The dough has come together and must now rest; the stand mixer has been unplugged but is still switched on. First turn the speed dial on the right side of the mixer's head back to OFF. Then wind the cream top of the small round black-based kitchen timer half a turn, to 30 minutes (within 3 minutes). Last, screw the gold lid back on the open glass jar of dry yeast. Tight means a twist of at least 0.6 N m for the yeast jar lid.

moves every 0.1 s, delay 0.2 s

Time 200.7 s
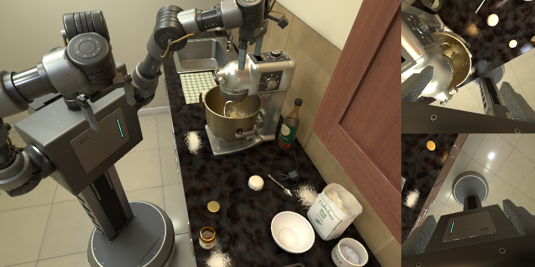C543 R443602378500600500445500417110e395566339 L540603452500600500445500417110e476572443

hold
R500498500 L500498500
R500494500e500494500 L500494500e500494500
R500487500e500487500 L500487500e500487500
R499480500e500479500 L499480500e500479500
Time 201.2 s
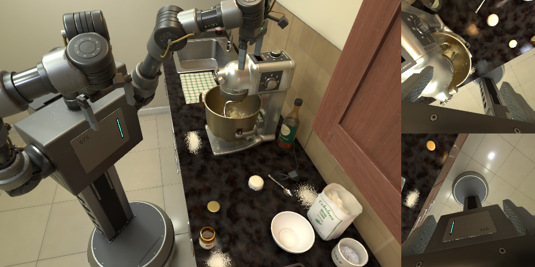C543 R443602378500600500445500417110e395565339 L540603452500600500445500417110e476571443

R499475500e500476500 L499475500e500476500
R499470500e499475499 L499470500e500475500
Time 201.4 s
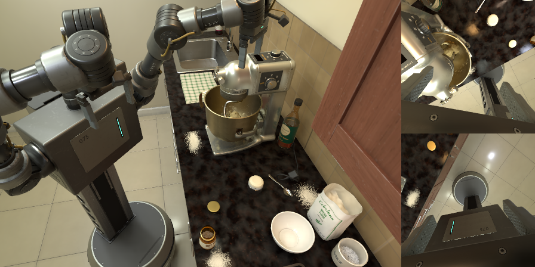C543 R443598378500600500445500417110e395562339 L540599452500600500445500417110e476568443

R500470500e499475499 L500470500e500476500
R500472500e499476499 L500472500e500476500
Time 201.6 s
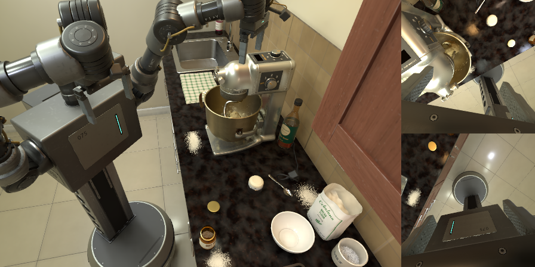C543 R443594378500600500445500417110e395557339 L540595452500600500445500417110e476563443

R500475500e500476500 L500475500e500476500
R500478500e500476500 L500478500e500476500
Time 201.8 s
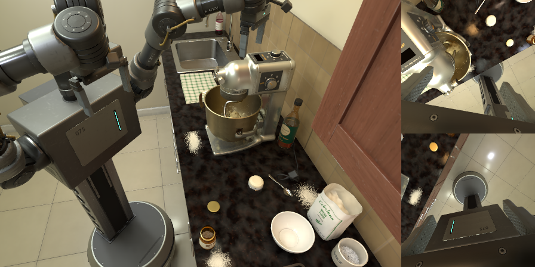C543 R443588378500600500445500417110e395552339 L540589452500600500445500417110e476558443

R500477500e500476500 L500477500e500476500
R500476500e500476500 L500476500e500476500
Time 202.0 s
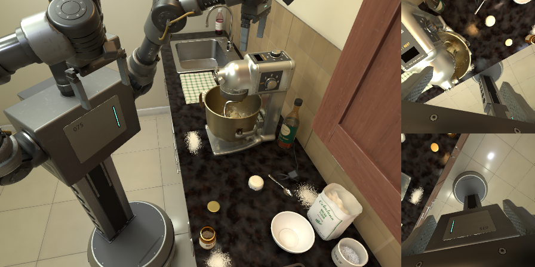C543 R443583378500600500445500417110e395548338 L540584452500600500445500417110e476554443

R500475500e500476500 L500475500e500476500
R500476500e500476500 L500476500e500476500
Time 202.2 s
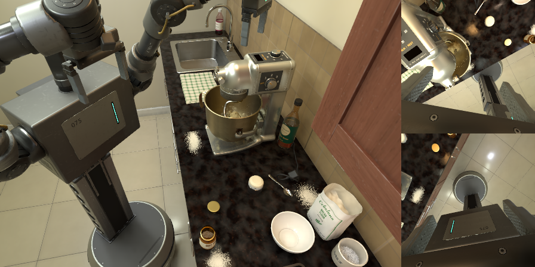C543 R443580378500600500445500417110e395544339 L540580452500600500445500417110e476549443

R499477500e500476500 L500477500e500476500
R500477500e500476500 L500477500e500476500
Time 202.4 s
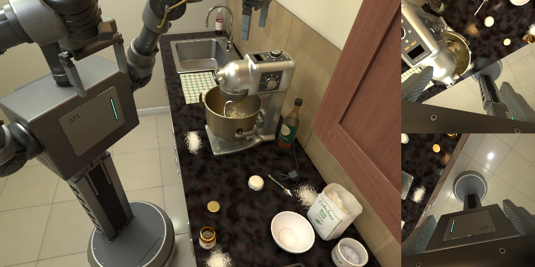C543 R443575378500600500445500417110e395539339 L540576452500600500445500417110e476545443

R500477500e500476500 L500476500e500476500
R500477500e500476500 L500476500e500476500
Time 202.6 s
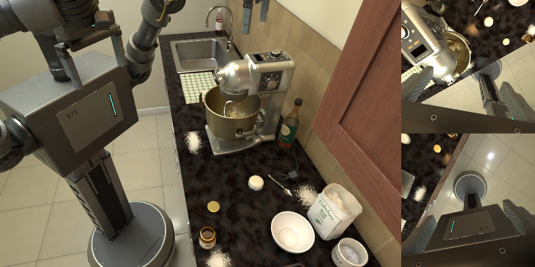C543 R443571378500600500445500417110e395534339 L540571452500600500445500417110e476540443

R499477500e500476500 L500476500e500476500
R499478500e501476500 L499479500e500476500
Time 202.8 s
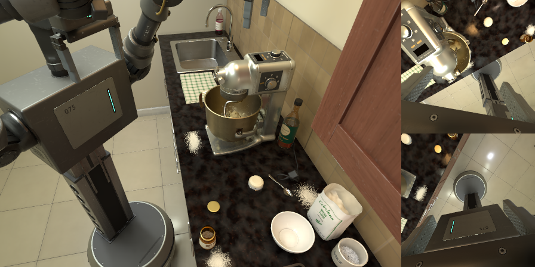C543 R443565378500600500445500417110e395530339 L540566452500600500445500417110e476536443

R500483500e502478501 L499484500e500477500
R500491500e502486501 L499491500e500485500
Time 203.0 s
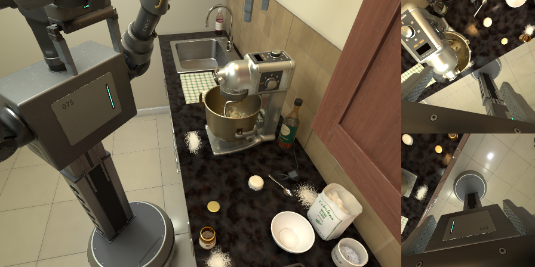C543 R443562378500600500445500417110e395526339 L540562452500600500445500417110e476531443

hold
hold
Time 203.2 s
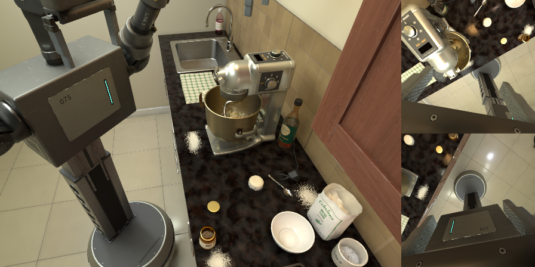C543 R443559378500600500445500417110e395522339 L540560452500600500445500417110e476528443

hold
L500499500
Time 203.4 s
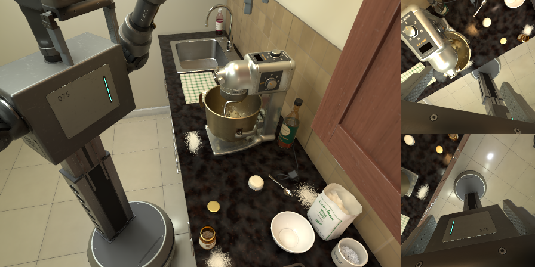C543 R443559378500600500445500417110e395522339 L540559452500600500445500417110e476528443

hold
L500501500501501501500
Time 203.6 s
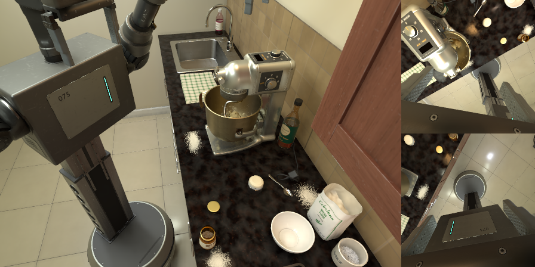C543 R443559378500600500445500417110e395522339 L540559452500600500445500417110e476528443

L503509500505503505500
L506518499510506509500
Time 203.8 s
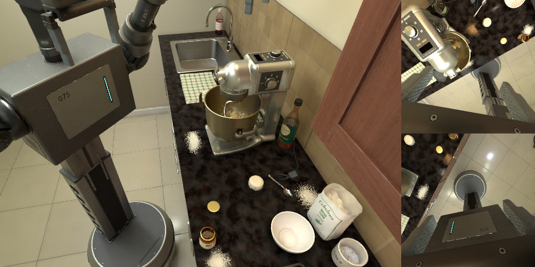C543 R443559378500600500445500417110e395522339 L540559452500600500444500417110e476528443

L510528498516509515500
L513535497519513519500
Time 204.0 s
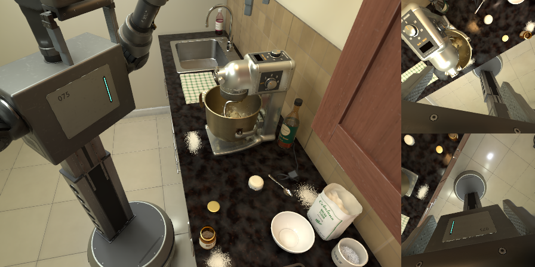C543 R442559378500600500445500417110e395522339 L541563452493599508441502420110e479530440

L514540497521516522500
L514542497520518524500e527542470
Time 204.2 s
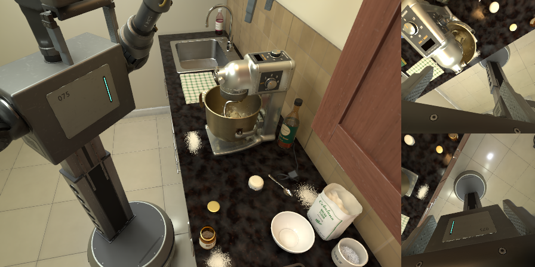C543 R442559378500600500445500417110e395522339 L543568452484597518436504424110e483536434

L513542498519519525500e524544472
R499499501 L512542499518520526460e523546475
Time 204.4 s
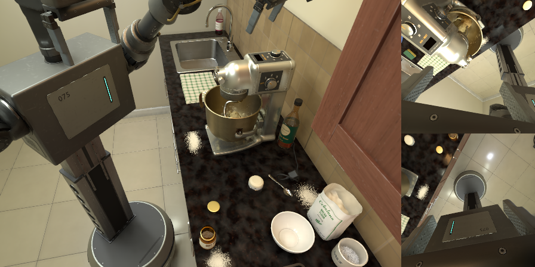C543 R443559377500600500445500417110e395522339 L546576451472590533427502432110e489544428

L511541500516521526460
L511541499515522526460
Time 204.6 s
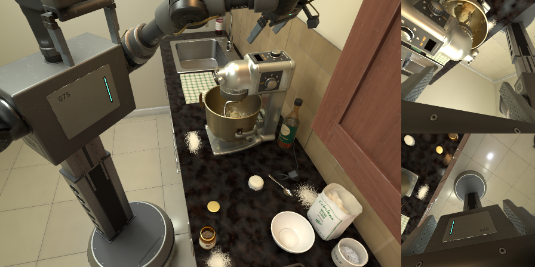C543 R443559378500600500445500417110e395522339 L548584451463580547419497442110e493553424

L512542500513523528468
L513545500512525530500
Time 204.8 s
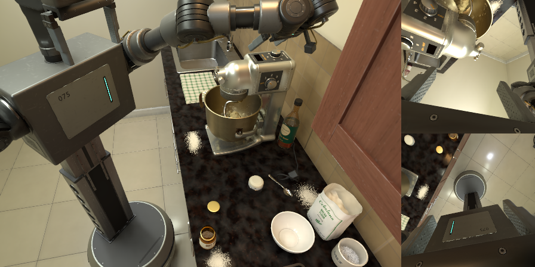C543 R443559378500600500445500417110e395522339 L551594451457565563412484456079e497562419

L513546502511525532500
L514546503510525533500
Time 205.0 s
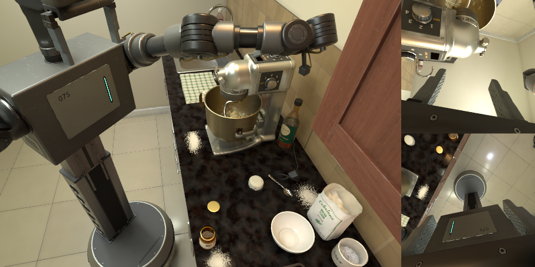C543 R443559378500600500445500417110e395522339 L553602451456550575410469469068e499572415

L516547505509524535500
L518546507508523536500
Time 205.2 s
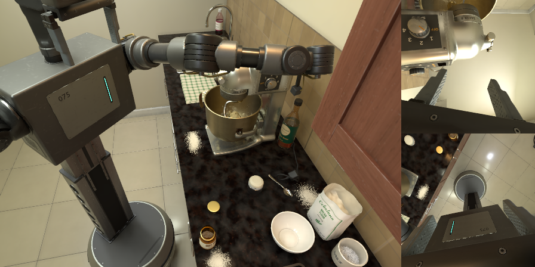C543 R443559378500600500445500417110e395522339 L556611451459536584415451480068e501582412

L521547509508522538500
L524545509508522537500
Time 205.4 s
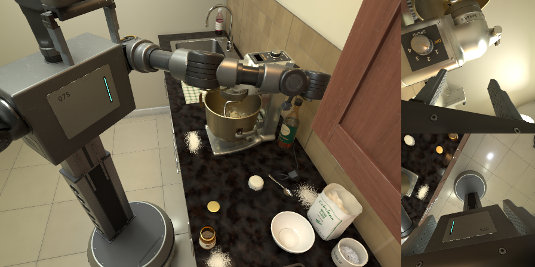C543 R443559378500600500445500417110e395522339 L559620453465522591427432489068e502592410

L526543509508520536500e508550506
L525537509508517532500e508544511
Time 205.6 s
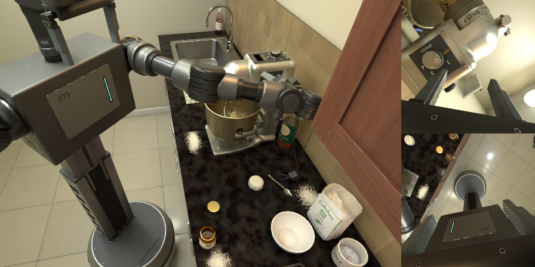C543 R443559378500600500445500417110e395522339 L563626454472513595440420493068e503603410

L521530508507514526500
L517522506505511520500
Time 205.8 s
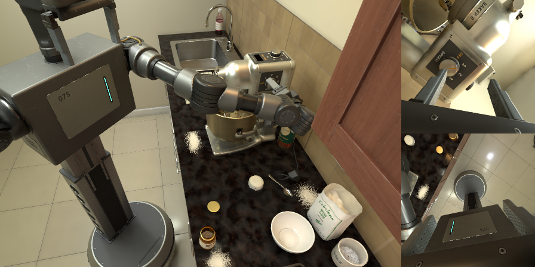C543 R443559378500600500445500417110e395522339 L569635456484500599462408494068e505611412

L510512503503506511500
hold
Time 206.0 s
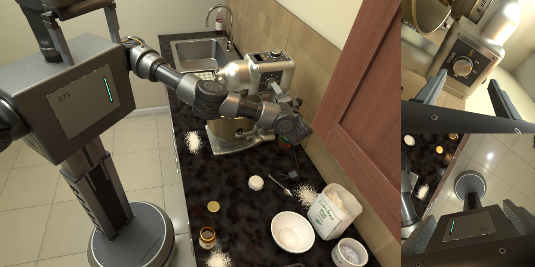C543 R443559378500600500445500417110e395522339 L572639457490496599474404494068e506617413

hold
hold
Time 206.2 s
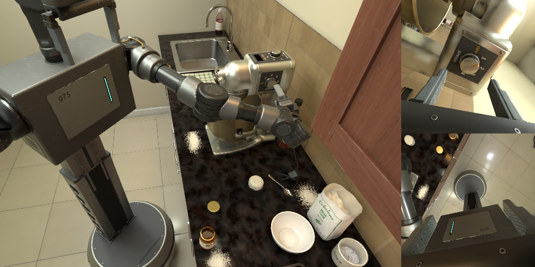C543 R443559378500600500445500417110e395522339 L572640457491495599475403493068e506619414

hold
L499500502
L498499510500502500500
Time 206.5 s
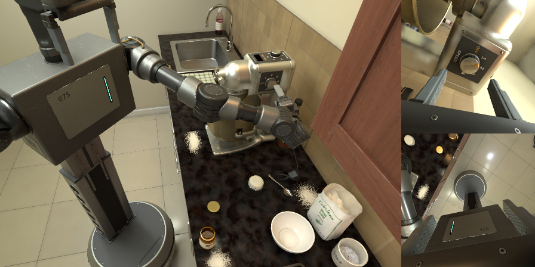C543 R443559378500600500445500417110e395522339 L572640457491495599475403493068e506618414

L496498519500504500500
L495497527499505500500
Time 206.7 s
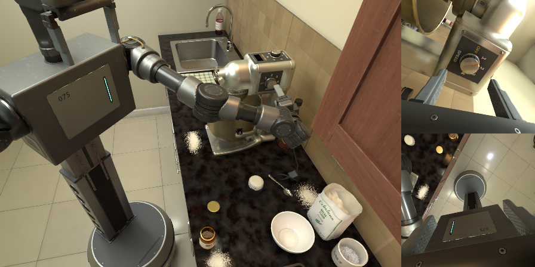C543 R443559378500600500445500417110e395522339 L572640458492495600475403493068e505619413

L494497529499505500500
L495497527
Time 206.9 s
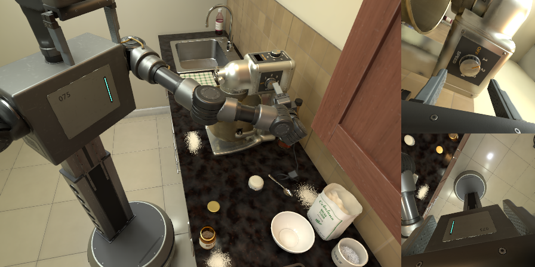C543 R443559378500600500445500417110e395522339 L571639463495495600475403494068e502620410

L497499522
L499499517
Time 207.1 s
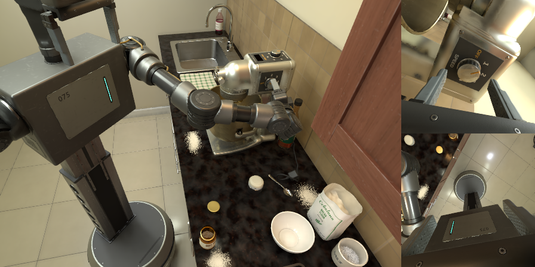C543 R443559378500600500445500417110e395522339 L570639468498496600475403495068e499623408

L500500513500500500465
L500499508
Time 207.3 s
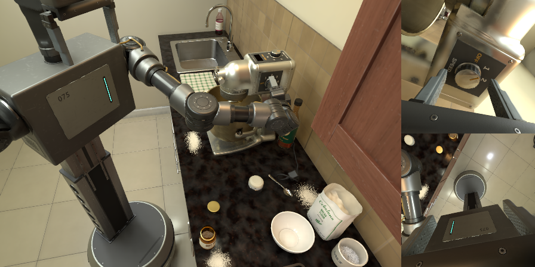C543 R443559378500600500445500417110e395522339 L570639472498496600475403495068e499624408

hold
hold
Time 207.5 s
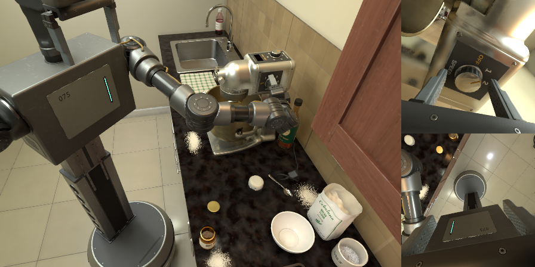C543 R443559378500600500445500417110e395522339 L570638474498496600475403496055e499625408

hold
hold
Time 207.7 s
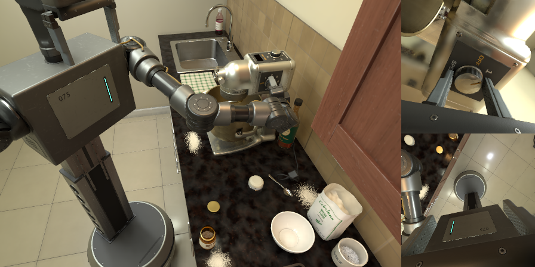C543 R443559378500600500445500417110e395522339 L570638474498496600475403495042e499625408

L500500500500500499500
L500500500501500493500
L499500500503500486500
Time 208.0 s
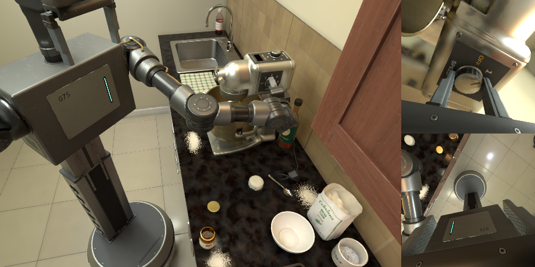C543 R443559378500600500445500417110e395522339 L570638474498496600475403495042e499625408

L499500500504500479500
L499500500505500475500
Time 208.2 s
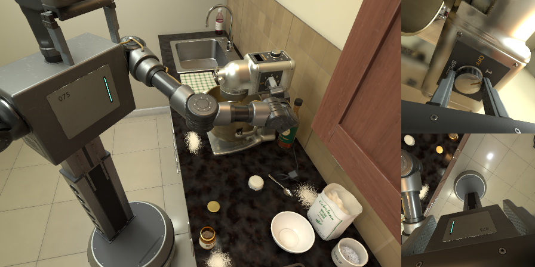C543 R443559378500600500445500417110e395522339 L570638474497495600467406494042e499625408

L499500500505500472500
L499500500505500471500
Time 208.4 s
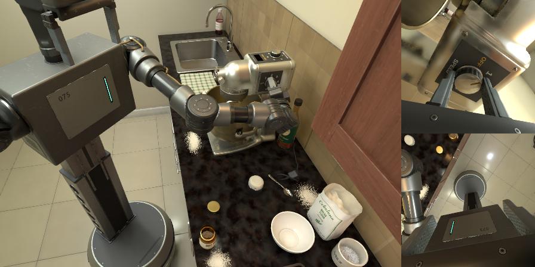C543 R443559378500600500445500417110e395522339 L570638474497493600457410492042e499626408

L499500500505500471500
L500500500505500473500
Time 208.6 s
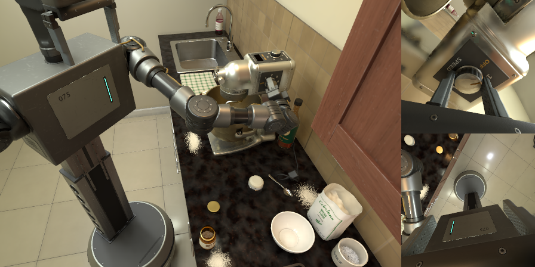C543 R443559378500600500445500417110e395522339 L570638474495490599441420489042e499627409

L500500500504500476500
L500500500504500480500
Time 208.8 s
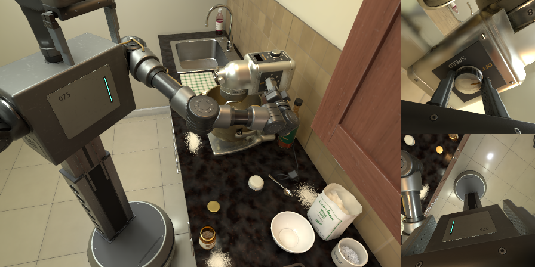C543 R443559378500600500445500417110e395522339 L570638474492487599425436486042e500628410

L500500500502500487500
L500500500501500494500
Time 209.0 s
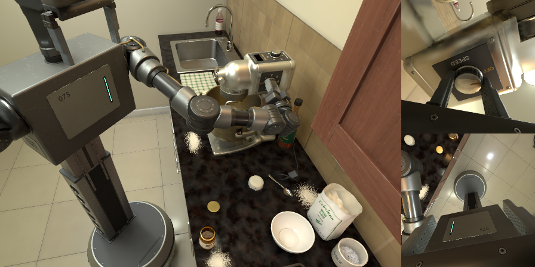C543 R443559378500600500445500417110e395522339 L570638474490486598417447484042e501628411

hold
hold
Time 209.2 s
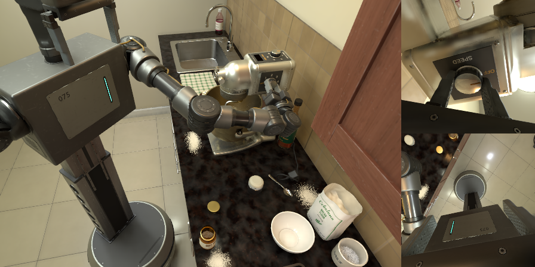C543 R443559378500600500445500417110e395522339 L570638474490485598415450484042e501629411

R500500500
hold
L500500500500500499500
L500500500500500499522
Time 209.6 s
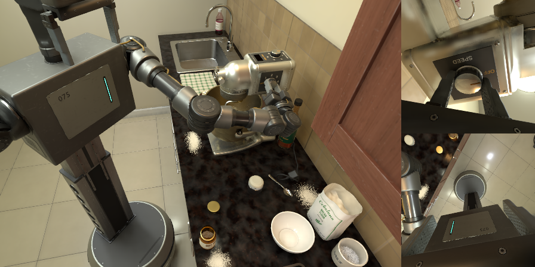C543 R443559378500600500445500417110e395522339 L570638474490485598415450484042e501629411

hold
hold
hold
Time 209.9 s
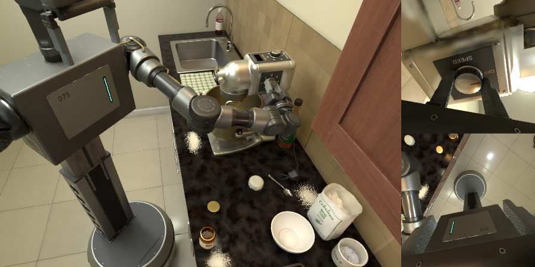C543 R443559378500600500445500417110e395522339 L570638474490485598415450484055e501629411

L500500496500500500506
L500501490500500499500
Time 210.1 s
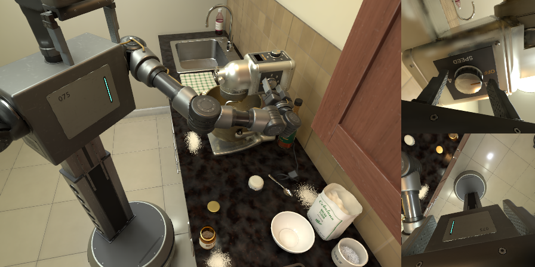C543 R443559378500600500445500417110e395522339 L570638474490485598415450484064e501629411

L501503482500500499514
L502504476
